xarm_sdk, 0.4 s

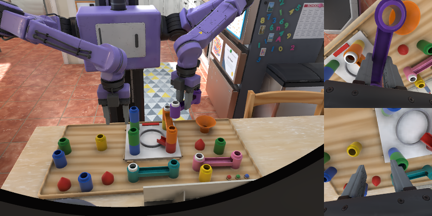R 468 -48 891, 1 1 -100, 13 99 1, 50. L 416 197 892, 1 1 -100, 81 59 1, 25. Base. Camera 1100 -37 1349, -81 18 -55, 20 98 2
right.set_servo_cartesian([467.7, -47.7, 891.4, 179.6, 0.4, 172.4])
right.set_gripper_position(454)
left.set_servo_cartesian([415.8, 197.1, 891.7, 179.4, -0.2, 126.3])
left.set_gripper_position(226)
base.move(0.0, 0.0, 0.0)

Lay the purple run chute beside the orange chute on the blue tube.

right.set_servo_cartesian([481.7, -155.0, 872.5, 180.1, 0.0, 171.4])
right.set_gripper_position(452)
left.set_servo_cartesian([378.1, 90.7, 904.2, 180.1, 0.1, 94.4])
left.set_gripper_position(1)
base.move(0.1, 0.0, 0.0)
